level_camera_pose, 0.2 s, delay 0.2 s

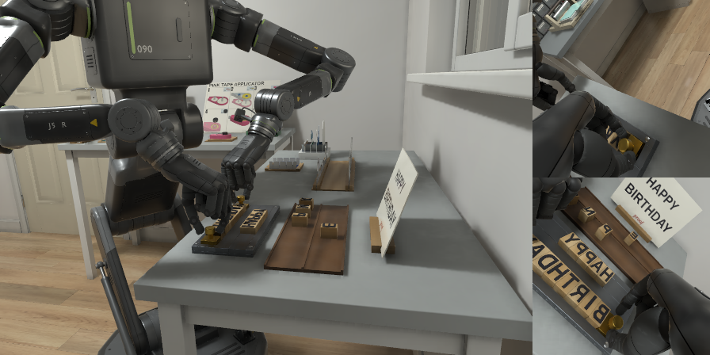R -110 250 636, 0 100 0, 100 0 -4, 11, tips 15 28 124, 16 64 125, 7 45 63, -10 42 56, -22 41 51. L -69 251 817, -1 100 0, 70 1 71, 9, tips 15 -30 124, 16 -63 125, 7 -45 63, -10 -43 56, -22 -42 51. Base. Camera 292, -1 25 97, 100 4 0
R472562409500600500600500496011t500500500i500500500m500500500r500500500l500500500 L483563454499600500570501571009t500500500i500500500m500500500r500500500l500500500 B500500500

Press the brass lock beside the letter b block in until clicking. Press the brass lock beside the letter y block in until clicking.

R470558409500600500600500496013t500499500i499502500m499499507r500498508l501498507 L484558456499600500570501571012t500502500i499498500m500502507r501502505l500502505
